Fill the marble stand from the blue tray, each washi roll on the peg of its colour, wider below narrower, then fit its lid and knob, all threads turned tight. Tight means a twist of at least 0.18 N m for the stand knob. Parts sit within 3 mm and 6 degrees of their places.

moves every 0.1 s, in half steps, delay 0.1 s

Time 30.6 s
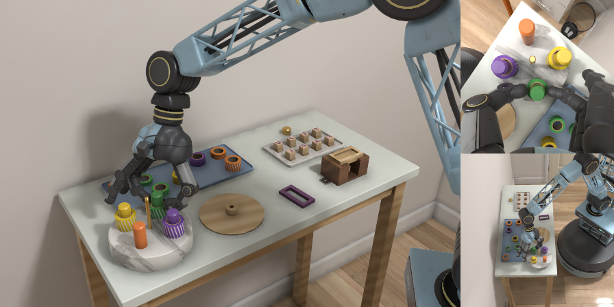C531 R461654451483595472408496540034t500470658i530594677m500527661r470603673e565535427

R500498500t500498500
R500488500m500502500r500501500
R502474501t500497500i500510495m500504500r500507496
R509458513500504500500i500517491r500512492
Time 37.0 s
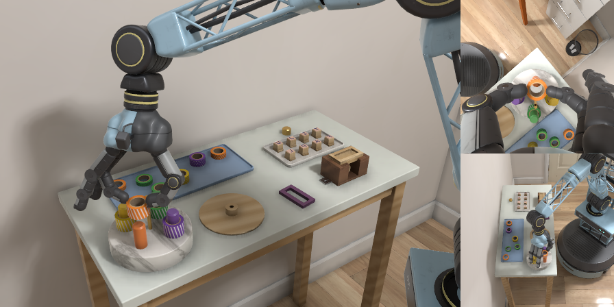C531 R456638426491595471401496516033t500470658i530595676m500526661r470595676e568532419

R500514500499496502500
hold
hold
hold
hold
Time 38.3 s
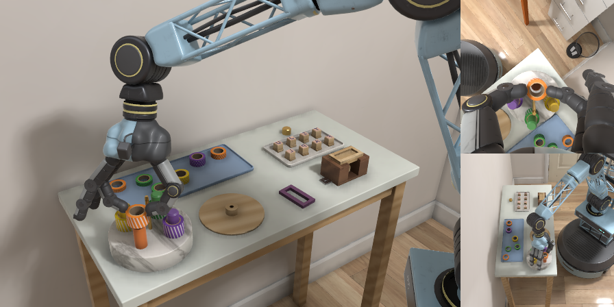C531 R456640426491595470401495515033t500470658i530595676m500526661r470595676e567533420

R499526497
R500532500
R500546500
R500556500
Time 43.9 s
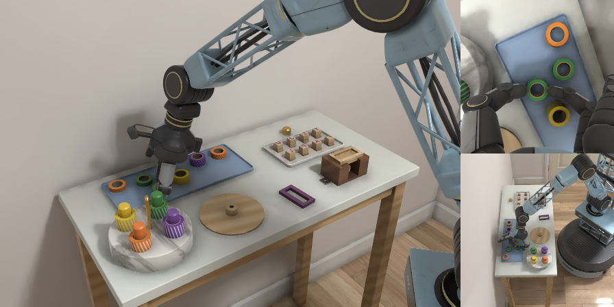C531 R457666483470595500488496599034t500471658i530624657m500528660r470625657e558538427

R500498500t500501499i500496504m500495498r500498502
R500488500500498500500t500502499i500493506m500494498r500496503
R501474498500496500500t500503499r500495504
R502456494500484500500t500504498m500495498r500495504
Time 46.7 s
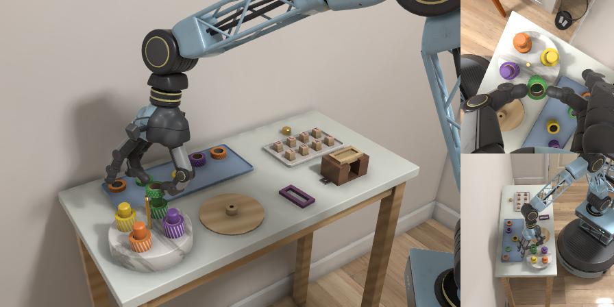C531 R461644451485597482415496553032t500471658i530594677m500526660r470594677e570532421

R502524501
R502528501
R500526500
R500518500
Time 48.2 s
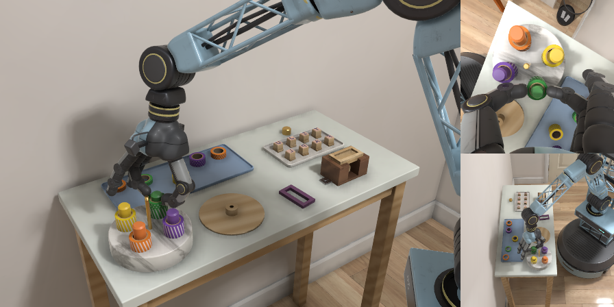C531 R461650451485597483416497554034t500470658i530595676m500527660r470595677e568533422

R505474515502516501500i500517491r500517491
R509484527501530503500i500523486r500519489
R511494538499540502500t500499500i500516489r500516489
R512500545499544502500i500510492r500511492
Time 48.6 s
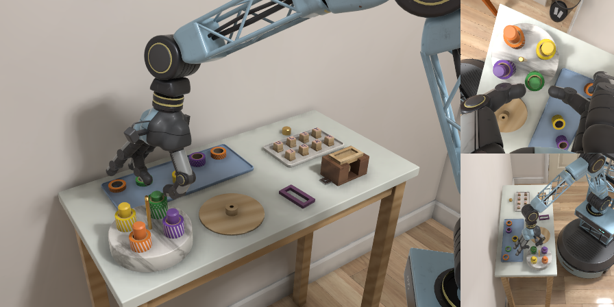C531 R462646456481597486428496569040t500467658i530617664m500531660r470614666e571531421

R511506550501546503500i500505496r500510492
R511508550500546504500
R513510551500546504500i500505496r500504496
R514510553501546503500i500505496
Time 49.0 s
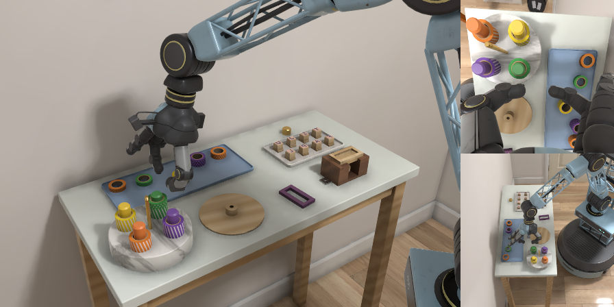C531 R464648467475597493455495589040t500467658i530621661m500531661r470624658e573531421

R516510553501546503500i500504496
R515510555501546503500r500504496
R514510556502546504500i500503497r500505496
R515512559501546503500i500505496
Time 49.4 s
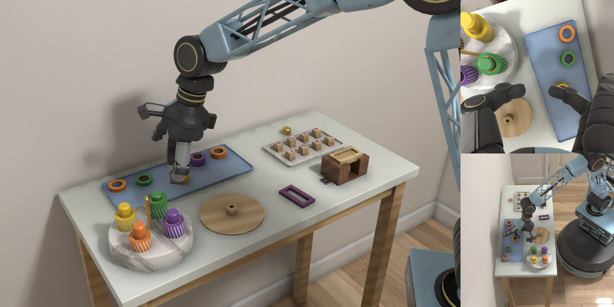C531 R468650479472596502488494599040t500467658i530621660m500531661r470621660e573530420

R515514562501546503500
R516514565501546503500i500503497r500501499
R518514566502546501500
R519516571502546501500
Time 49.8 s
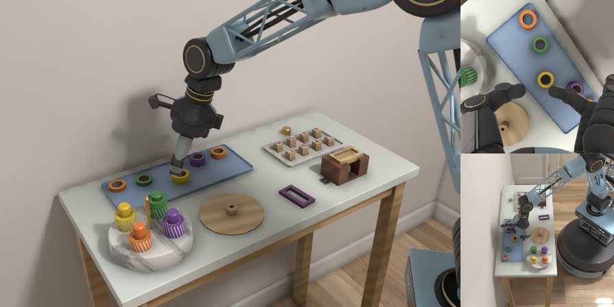C531 R471652493473596511523495597040t500467658i530625656m500531661r470625657e570532421

R518518576501546503500
R519518578502544504500
R518518576501540503500
R515518566501534503500
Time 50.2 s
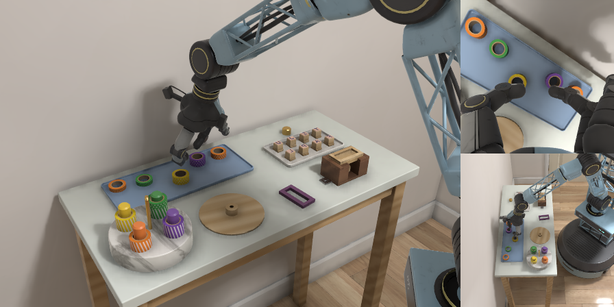C531 R476656509476595520553496585040t500467658i530625656m500531661r470625657e564535423

R511516547502524501500
R506512528502516501500
R502506511
R502502504
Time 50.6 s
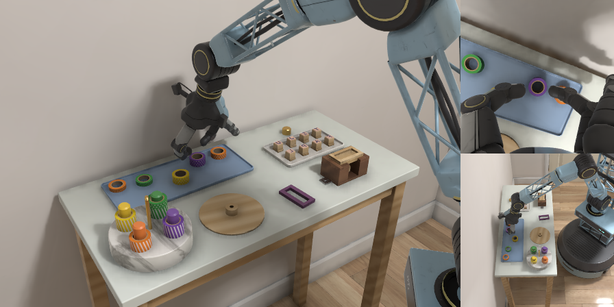C531 R477659516478595523563496577040t500467658i530625656m500531661r470625657e560537425

hold
hold
R500512500
R502526501501500498500
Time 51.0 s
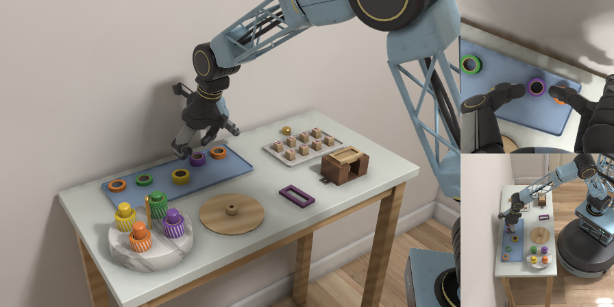C531 R477660516478595523563496577040t500467658i530625656m500531661r470625657e560537425

R502530501
R500524500
R501514498
hold
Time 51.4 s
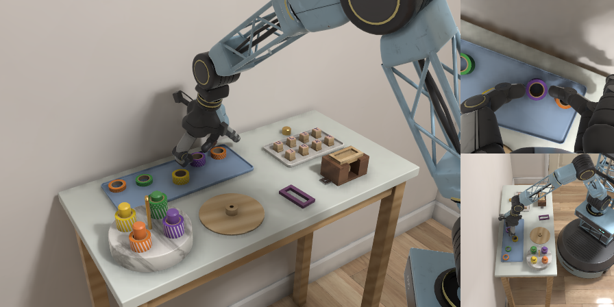C531 R478665517479595523563495577040t500467658i530625656m500531661r470625657e558538426

R500500500
hold
Rt500502500m500498500
Rt500506500m500494500
R500498500502498501500
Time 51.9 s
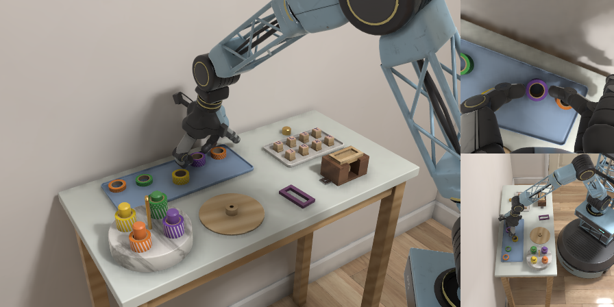C531 R478665516479595523563495577039t500468658i530625656m500530660r470625657e557538426

Rm500494500
Rt500500499i500499501m500496498r500499501
Rt500501498i500495504m500495497r500496503
R500500500498498499500t500503498i500493506m500494497r500495504
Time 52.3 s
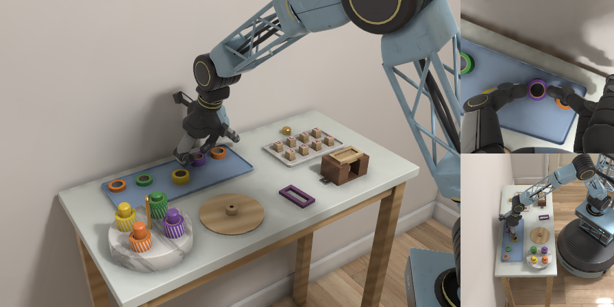C531 R477665517478595524562495578033t500470658i530625657m500527661r470624657e558538426

R500488500i500493506r500495504
R500472496t500504499i500493505m500494498r500493506
R498456466500496500500t500505498i500493505m500493497r500492506
R495450433500494500500i500493505m500492497r500493505
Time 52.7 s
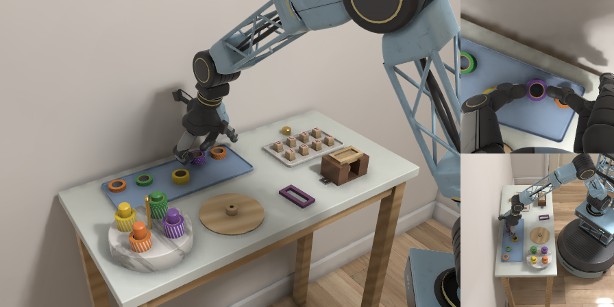C531 R478661516478595523562495579033t500470658i530616664m500526660r470617663e561536424

R492454408502492501500t500506498i500494504m500491497
R492464396500490500500i500493505m500490496r500494504
R491472390498490499500i500492505r500492505
R491476390498492499500t500507497i500492505m500489495r500492505
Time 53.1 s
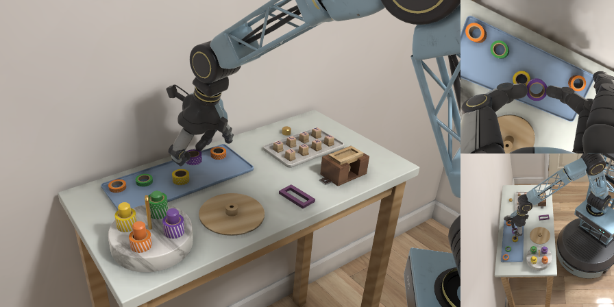C531 R476652496476595522556495582033t500470658i530608669m500526660r470610668e572530414

R491476388500492500500t500508497i500493504m500488495r500492504
R492476389500490500500t500505498i500493503m500492497r500493504
R492476389498490499500i500495503m500493497r500493503
R491476390498490499500i500495502m500492497r500494503
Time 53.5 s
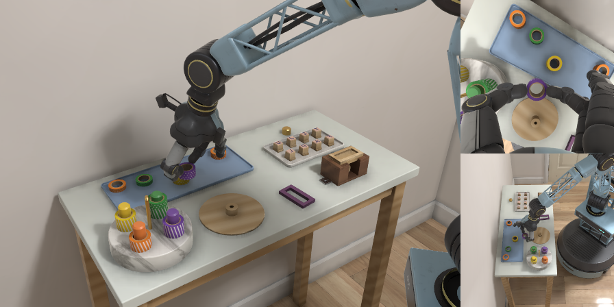C531 R474647472474594521551495586033t500470658i530599674m500526660r470600674e582527407

R490478389498490499500i500496502m500493497r500495502
R490478392498490499500i500497501
R492482400498492499500m500492497
R492486415499494502500
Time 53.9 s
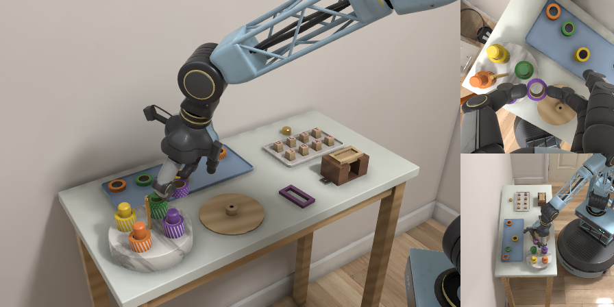C531 R471642449473595519545495589033t500470658i530595676m500526660r470595676e589525404

R495492440499494502500m500493497
R498500466
R500502486
hold
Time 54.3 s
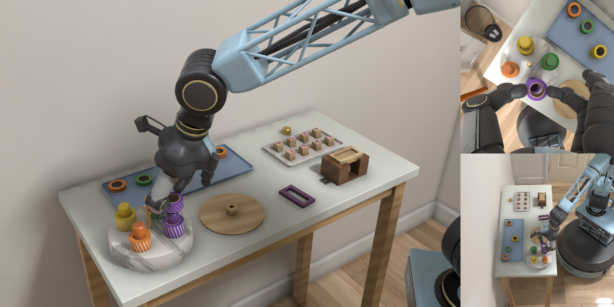C531 R471641437472594518542495591033t500470658i530595676m500526660r470595676e592524403

R500500500498500499500
hold
hold
R500506500
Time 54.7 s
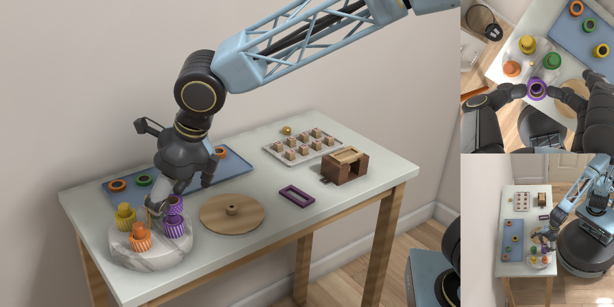C531 R470641437473595517542496591033t500470658i530595676m500526660r470595676e591524403

R498514499
R498524499
R500528500
R500526500
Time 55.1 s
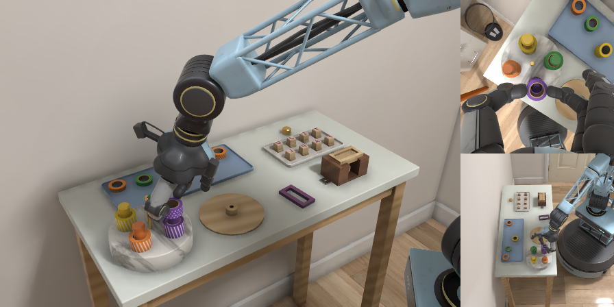C531 R470645437473595517542496591033t500470658i530595676m500526660r470595676e589525402

R500520500
R500512500
hold
Rm500492497
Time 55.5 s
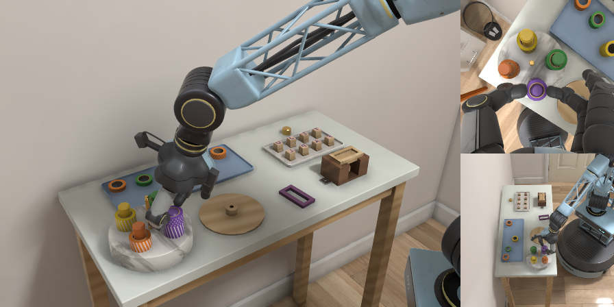C531 R470648437473595517542496591033t500470658i530595676m500526660r470595676e587525402

Rt500506497m500490496
Rt500505498m500492497
Rt500502499m500497499
Rt500499500m500501500
R500502500500502500500
R502500501t500498500m500502500
R501488503
R501476510500502500500t500496500m500504500
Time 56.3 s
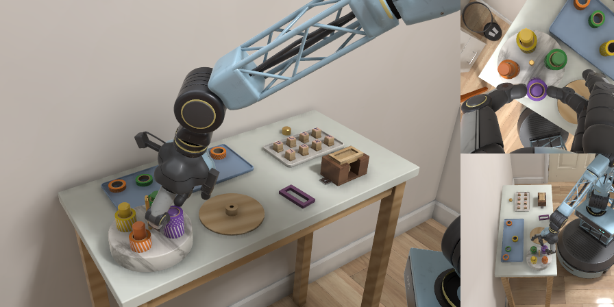C531 R470648437473595517543496590035t500469658i530595676m500527660r470595676e588525402

R509474539500504500500t500498500i500512494r500512494
R518482573500506500500i500517491r500520489
R522494597500506500500i500520488m500501500r500520488
R524508605500508500500i500516489r500517488
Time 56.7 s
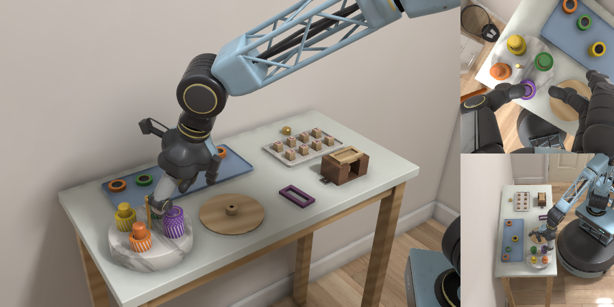C531 R473644448473595518546496589041t500467658i530607670m500531660r470608669e589525404

R523518607500508500500i500513490r500512491
R524520608500508500500i500509493r500509493
R524520608501508498500i500506495
R525520606501508498500
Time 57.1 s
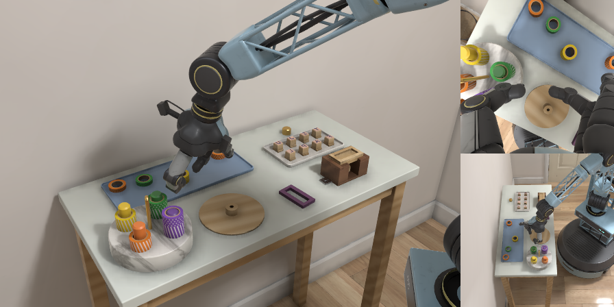C531 R478647470475595519551496586041t500467658i530623659m500531660r470624658e584526408

R525520606500508500500
R524518608500508500500
R524520608501508498500
R524522605501508498500
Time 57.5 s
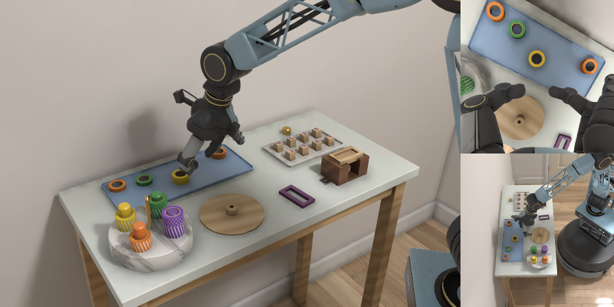C531 R484651493477595520555496583041t500467658i530624657m500531660r470624658e576529415

R524520605502508501500
R525520603502508501500
R521520594500508500500
R516520579500506500500
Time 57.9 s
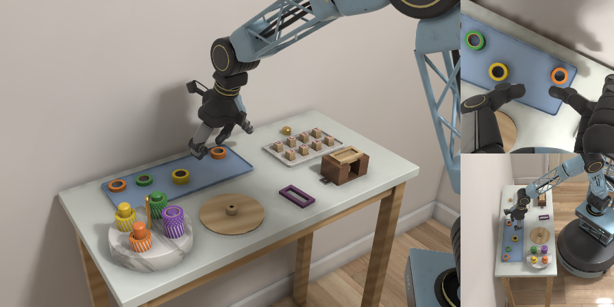C531 R489656515478595521560496580041t500467658i530624657m500531660r470624658e568533424

R514516553
R509510531502502501500
R502506511
hold
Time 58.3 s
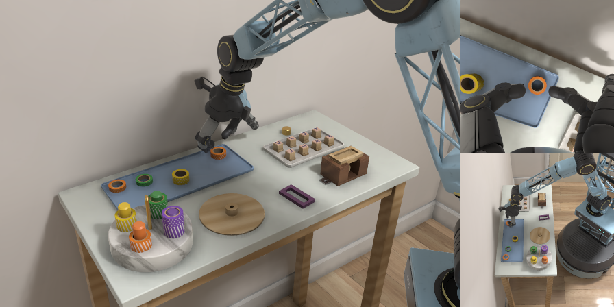C531 R491659526479595522562496579041t500467658i530624657m500531660r470624658e565535429

hold
hold
R500506500
R500514500501502498500
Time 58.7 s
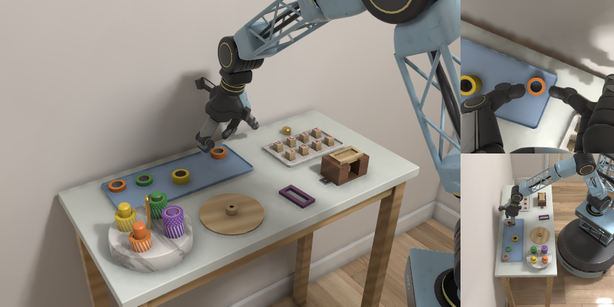C531 R491659525479595522562496578041t500467658i530624657m500531660r470624658e565535429

R500524500
R498530499
R500526500
R500516500
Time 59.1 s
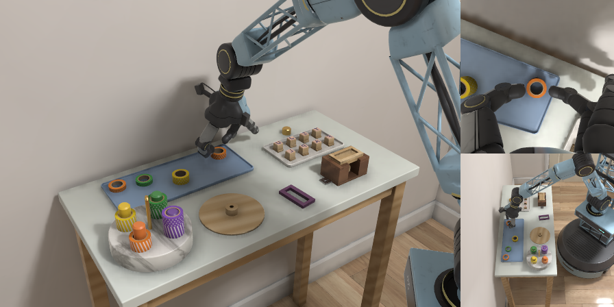C531 R491665526480595522562495578041t500467658i530624657m500531660r470624658e562537430

R500506500
hold
R500500500
hold
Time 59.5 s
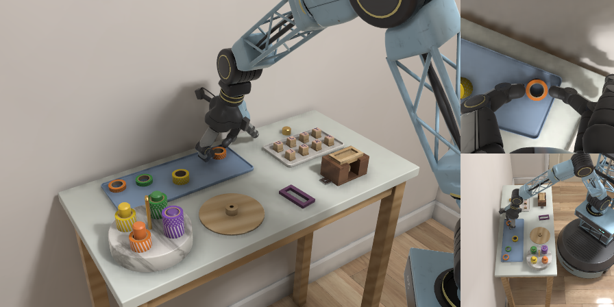C531 R491666525479595523562495578041t500467658i530624657m500531660r470624658e562537430

Rt500502500m500498500
Rt500506500m500495500
R500500500500498500500m500495500
Rm500495500
R500500500500498500500t500499500m500499500
Rt500501499i500497502m500494498r500499501
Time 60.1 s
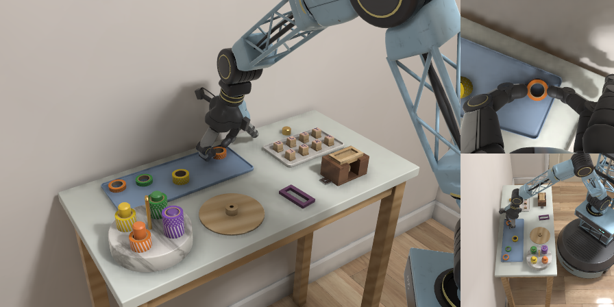C531 R491666525479595522562495579033t500471658i530624657m500528661r470624658e562537430

R500498500i500494505r500497502
R500488500500498500500t500503499i500493506m500494498r500496503
R500472496500496500500r500496503
R494456472500488500500t500505498i500494505m500494498r500492506
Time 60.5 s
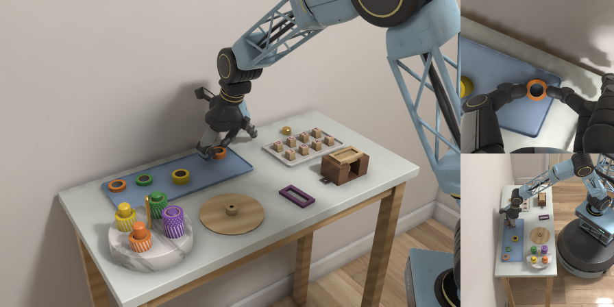C531 R491664525479595522561495579032t500470658i530619662m500526660r470620660e563536430

R486448444500478500500i500495504m500493497
R479454418500468500500t500506498i500494504m500492497r500492506
R476462407498464499500i500493505r500492505
R473468400498462499500t500506497i500493505m500491496r500492505
